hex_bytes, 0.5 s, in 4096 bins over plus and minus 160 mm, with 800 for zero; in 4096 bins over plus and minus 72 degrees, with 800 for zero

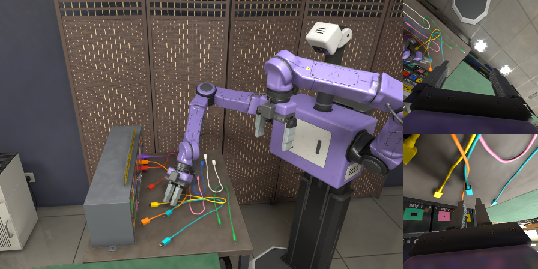R -111 762 917, -33 79 -52, 84 0 -55, 24. L 214 411 779, 0 100 0, 59 0 -81, 94. Camera 821, 1 46 89, 100 -1 0

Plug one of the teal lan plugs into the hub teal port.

8B87EE95981984A802BF7800801800800800800000
